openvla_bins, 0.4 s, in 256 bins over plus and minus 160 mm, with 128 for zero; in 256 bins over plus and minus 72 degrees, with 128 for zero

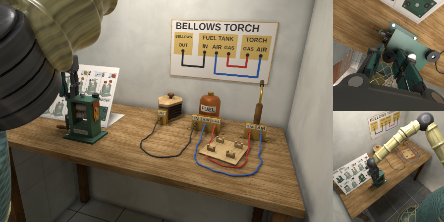R -399 -79 987, -4 94 34, 99 8 -12, 34. Base. Camera 474, 3 -94 -34

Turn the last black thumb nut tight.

128 128 128 131 50 100 76 128 128 128
